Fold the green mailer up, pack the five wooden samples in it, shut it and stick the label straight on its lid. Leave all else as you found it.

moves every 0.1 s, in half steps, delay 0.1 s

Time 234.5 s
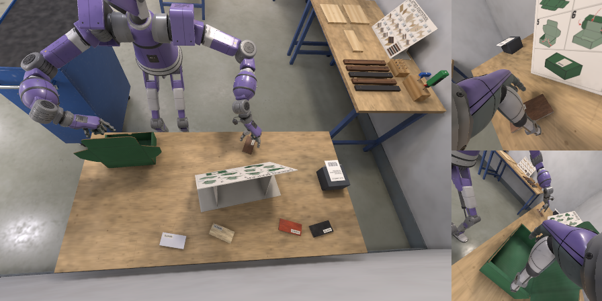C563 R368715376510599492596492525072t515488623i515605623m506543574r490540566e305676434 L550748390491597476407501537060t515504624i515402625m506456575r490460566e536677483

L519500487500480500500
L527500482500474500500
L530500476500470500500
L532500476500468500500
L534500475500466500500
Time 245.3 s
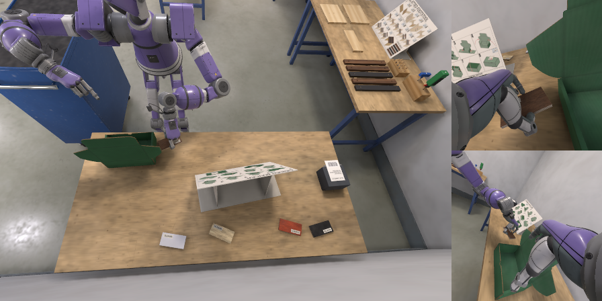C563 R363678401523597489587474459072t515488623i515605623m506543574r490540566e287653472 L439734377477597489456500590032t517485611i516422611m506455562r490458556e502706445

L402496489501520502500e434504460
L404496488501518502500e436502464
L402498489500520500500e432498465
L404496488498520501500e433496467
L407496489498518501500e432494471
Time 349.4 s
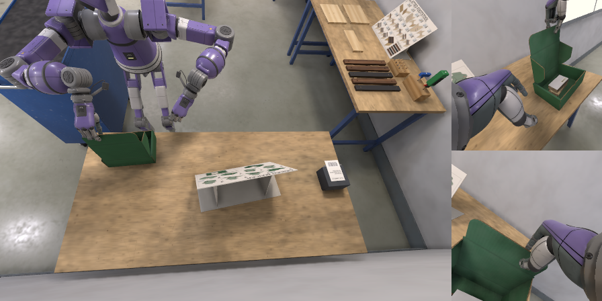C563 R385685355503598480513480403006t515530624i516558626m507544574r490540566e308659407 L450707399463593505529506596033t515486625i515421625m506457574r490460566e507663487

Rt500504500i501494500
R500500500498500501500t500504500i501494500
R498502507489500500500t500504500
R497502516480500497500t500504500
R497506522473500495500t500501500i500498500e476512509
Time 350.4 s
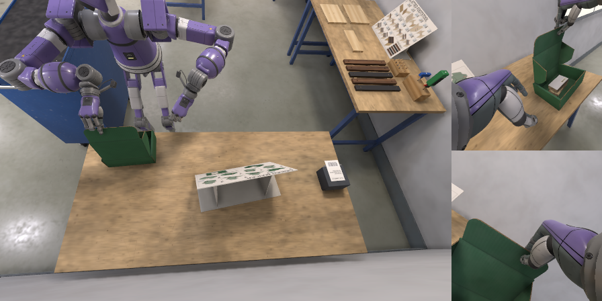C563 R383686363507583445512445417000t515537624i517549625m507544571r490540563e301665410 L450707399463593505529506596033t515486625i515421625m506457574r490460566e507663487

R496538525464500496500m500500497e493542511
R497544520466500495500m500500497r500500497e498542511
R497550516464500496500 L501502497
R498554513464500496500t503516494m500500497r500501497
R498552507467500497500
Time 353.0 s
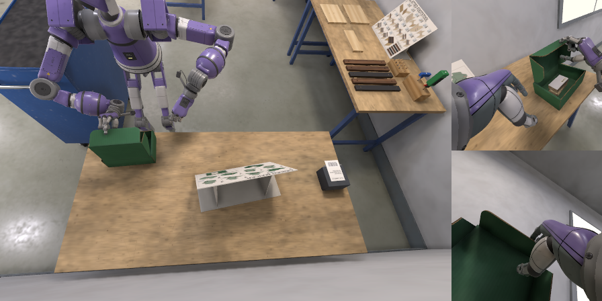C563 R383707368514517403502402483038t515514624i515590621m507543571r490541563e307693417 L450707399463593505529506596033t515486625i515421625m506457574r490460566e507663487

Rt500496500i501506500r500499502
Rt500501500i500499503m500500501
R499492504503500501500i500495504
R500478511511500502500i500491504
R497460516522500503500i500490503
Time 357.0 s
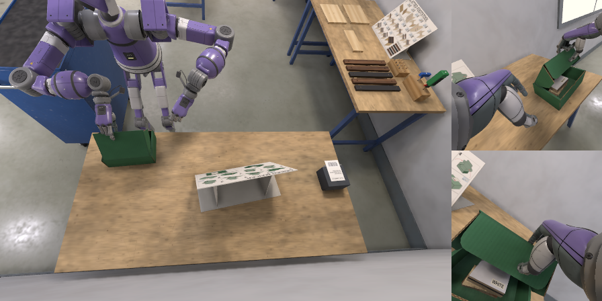C563 R384712375504595469513469406025t515520625i515576625m507543574r490540566e303676412 L450707399463593505529506596033t515486625i515421625m506457574r490460566e507663487

Rt501504500i501496500
Rt501509499i501491499m500500498r500500498
R500506500497500499500m500500497r500500497
R498518511484500497500m500500497r500500497
R494530525471500496500m500500497r500500497
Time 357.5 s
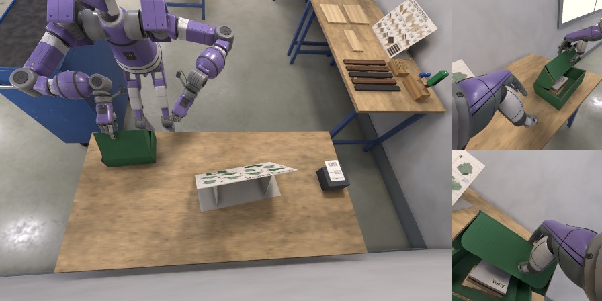C563 R384713376505594465513465407023t515522625i515575625m507543572r490540564e303677412 L450707399463593505529506596033t515486625i515421625m506457574r490460566e507663487

R494538530464500496500i501493499m500500497r500500497
R495542527464500494500t500505499i500495499m500500497r500500497
R494542525466500493500t500503499i500496499m500500497r500501498e501542521
R495540521469500496500i500498500m500501499e506536517
R496540518469500496500t500504499i500496500r500501500e508538516
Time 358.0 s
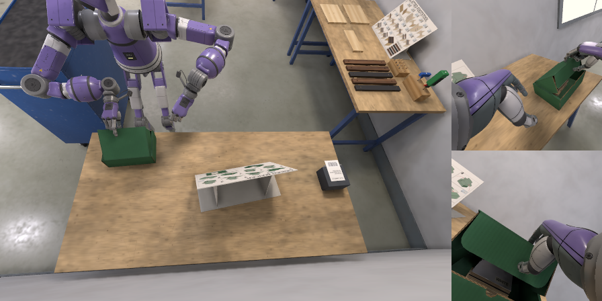C563 R383721382509578438511437423023t515522624i515575625m507543567r490541560e302688417 L450707399463593505529506596033t515486625i515421625m506457574r490460566e507663487

R497538514471500496500t501507499i501493499
R499530509480500497500t501506499i501491499
R499522504487500498500
R501512502
Rt501507499
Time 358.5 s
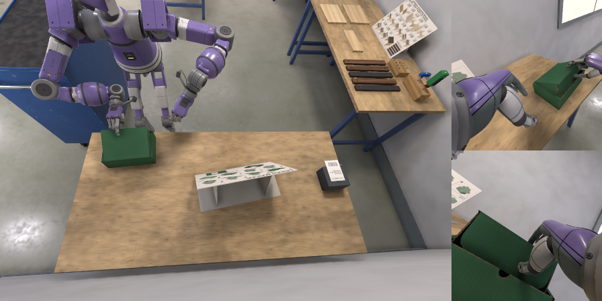C563 R383728385511564424509423436023t515522624i515575625m507544568r490542560e304697421 L450707399463593505529506596033t515486625i515421625m506457574r490460566e507663487

hold
hold
R500498500509498501500t500503500i500497500
R498494501518498502500t500499500i500499500
R498492501520498503500i500501500
R498494501521498505500t500499500i500501500e493478492
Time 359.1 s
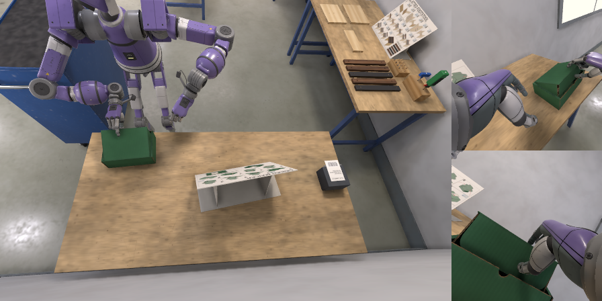C563 R383728386511570430510429430025t515520624i515576626m507544568r490542560e303696421 L450707399463593505529506596033t515486625i515421625m506457574r490460566e507663487

R498498505527500505500t500499500i500501500
R495506510532500506500t500498500i501501500
R497518516527500505500t500491500i501506500m500500503r500499502
R497526516518500502500i501506500m500499504r500499504
R498530513513500502500m500499505r500499505e501504502
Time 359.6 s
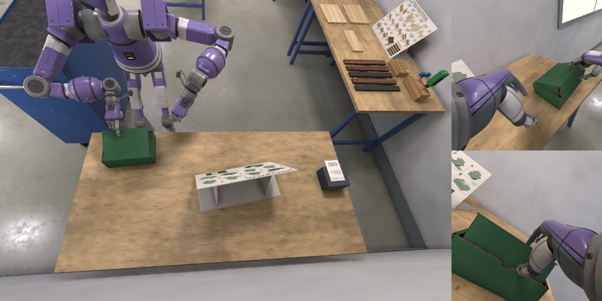C563 R382730389508585449513448416035t515514624i515585626m507544569r490541561e301692420 L450707399463593505529506596033t515486625i515421625m506457574r490460566e507663487

R497532510510500503500i500501500e501504502
R500530506509500501500m500500502e501506502
R499530504509500501500r500500501
R499524503509500501500i500498500
R500520500
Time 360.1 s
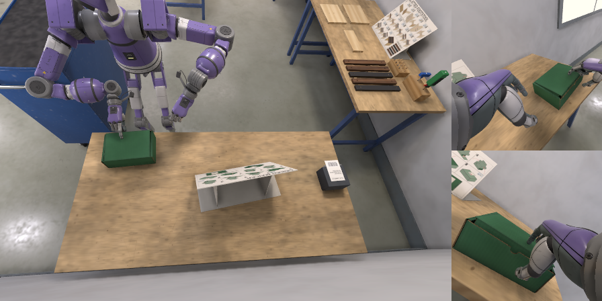C563 R381738392507590456514456411041t515510624i515588625m507543574r490540566e301694420 L450707399463593505529506596033t515486625i515421625m506457574r490460566e507663487

R500514500503500501500i500497500
R500504500m500500501
R500482500
R500462500i500497500
R500444500e497474486
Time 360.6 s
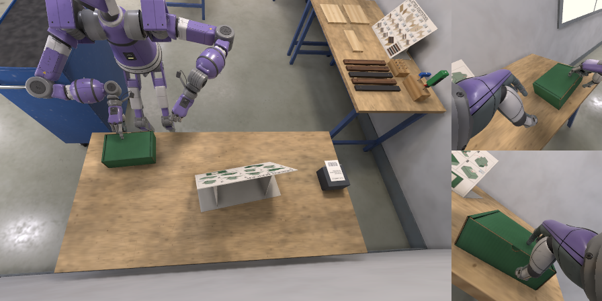C563 R381737392506590458514457411039t515510624i515585625m507543574r490540566e301694421 L450707399463593505529506596033t515486625i515421625m506457574r490460566e507663487

R500440500e498470484
R500460500
R500486500
hold
hold
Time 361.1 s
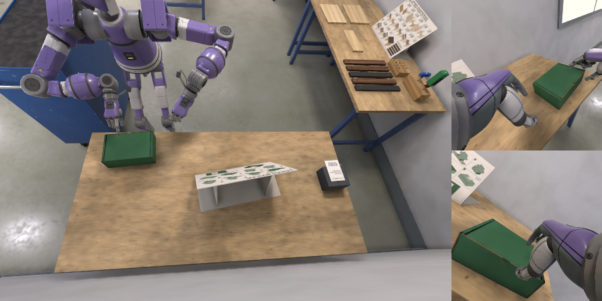C563 R381728392506590458514457411039t515510624i515584625m507543574r490540566e300689418 L450707399463593505529506596033t515486625i515421625m506457574r490460566e507663487

R500488500t500502500i500497500 L511498496495498498500t500503500i500497500
R499474498500498500500t500508500i500491500 L525496493488496496500t500506500i500494500
R497462497503494501500t500511500i500488500 L543492489479492495500i500494500
R494460494503488503500t500511500i500488500 L557492486472490493500
R489470487504478505500t500510500i500488500 L566492482467488491500
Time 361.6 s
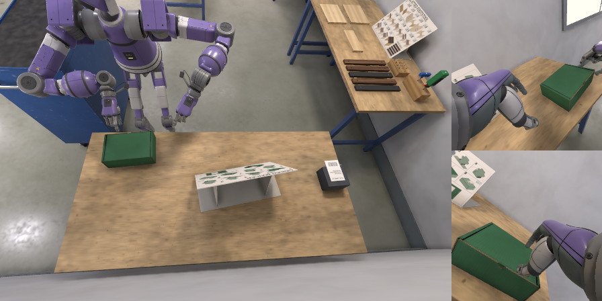C563 R381721391507591459517458411025t515518624i515574625m507543574r490540566e299687418 L457706396466594493525516596041t515491625i515415625m506457574r490460566e507661490

R486486484507470508500t500509500i500495500e443448512 L568490482464486490500
R483494483509466507500t500503500i500495500 L568490482467486491500
R482494481509466507500t500504500 L568494482467488491500
R482496481507466508500t500503499i500495499 L567492480465488491500
R485496482506466506500t501513497i502487496m500500497r500500498 L564494483467488491500
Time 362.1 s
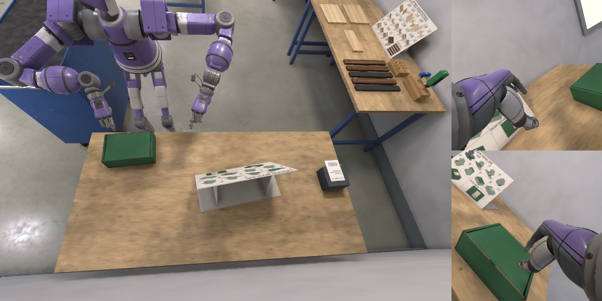C563 R377718387511594468545467417011t515528625i515564626m507543574r490540566e286674422 L476704390477589460517544588042t515492625i515414625m506457574r490460566e507654500

R489498487506476504500t500502500i500498500m499500500r499500500 L549496489476490494500
R493498492503486503500t500506499i500495499m500500499r500500499e487478511 L531498493486494497500
R496498495503490503500t499495501i499508502m500500501r500500501 L520498497490498497500
R497494492503490501500i499506501e495476508 L521492494490498497500e500526511
R495508498505492502500e495488508 L516508496494500500500e501538508
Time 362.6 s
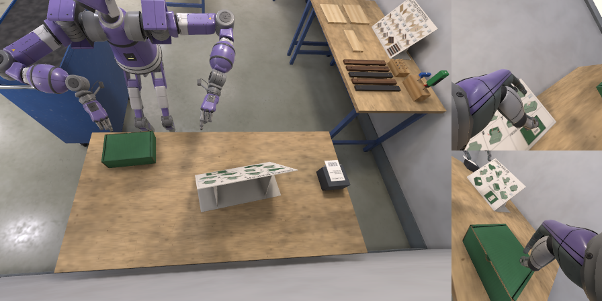C563 R375718385512596474561472426004t515533623i516560625m506543574r490540565e279668425 L486703387485582444513557581042t515492625i515414625m506457574r490460566e507655503

R495494493501492502500e495480508 L519502493490498497500e499534504
R494508496503492503500 L516522492493498498500
R493500492503488503500 L519512489489498498500
R490498489504478505500 L520502491486496497500
R486498486506468506500 L518500491488496496500
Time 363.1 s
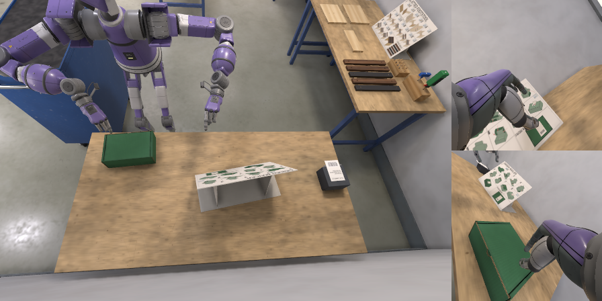C563 R373718383513597478569475432008t515530624i515563625m506543574r490540566e278664427 L491701385488577438512563576042t515492625i515414625m506457574r490460566e506663505

R485498482509464507500 L509500495493498498500
R484496478510464509500
R484496480508466510500
R484496480507466508500e513462489
R485496482509464507500
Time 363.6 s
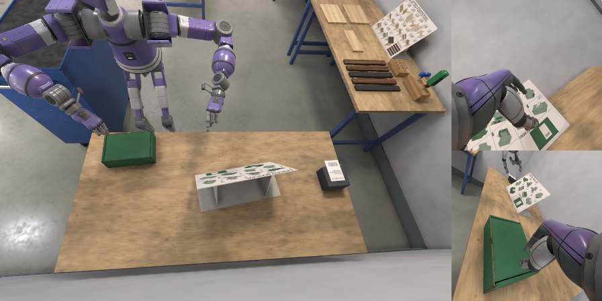C563 R369717378510599489589486456008t515530624i515563625m506543574r490540566e278654427 L493701384490574434512567574042t515492625i515414625m506457574r490460566e505669506

R484496480509464507500
R488496483509464507500
R489498487506468506500
R492498490504478505500e516502486
R495498493503486503500
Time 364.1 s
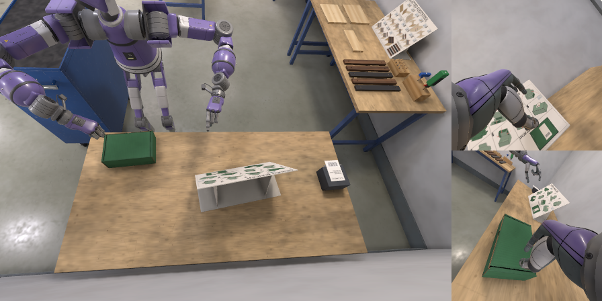C563 R365716374507600498599493484008t515530624i515563625m506543574r490540566e282654423 L493701384490574434512567573042t515492625i515414625m506457574r490460566e505669506

hold
hold
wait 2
B500501500
B500503500
R500500500 L502500499 B501506500
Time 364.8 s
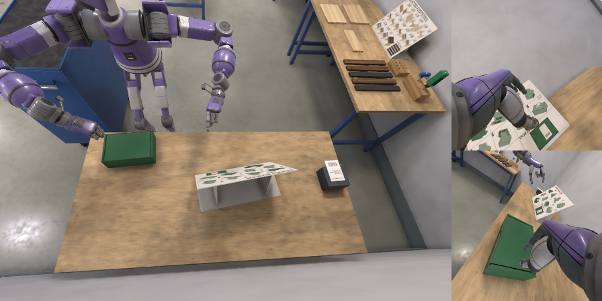C563 R364716373506600499599494488008t515530624i515563625m506543574r490540566e283654421 L493701384490574434512567573042t515492625i515414625m506457574r490460566e506669506

B501508499
B501509499
B501511499
B502513500
B502515500
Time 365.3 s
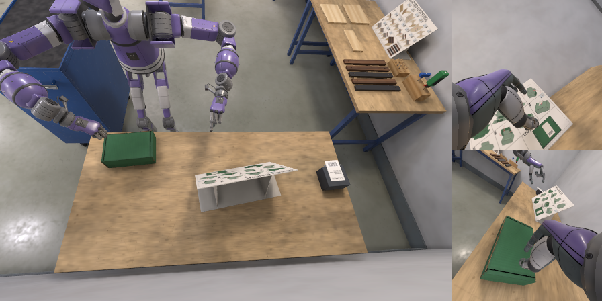C563 R368716374506600499599494488008t515530624i515563625m506543574r490540566e288654422 L497701384490574434512567573042t515492625i515414625m506457574r490460566e510669505

B502516499
B502518498
B502520499
B502522499
B503524499
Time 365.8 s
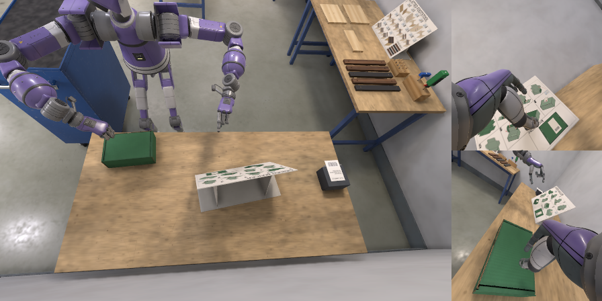C563 R377716374506600499599494488008t515530624i515563625m506543574r490540566e297654422 L506701383490574434512567573042t515492625i515414625m506457574r490460566e519669505

B503525498
B503527498
B503528499
B503529499
B503530498
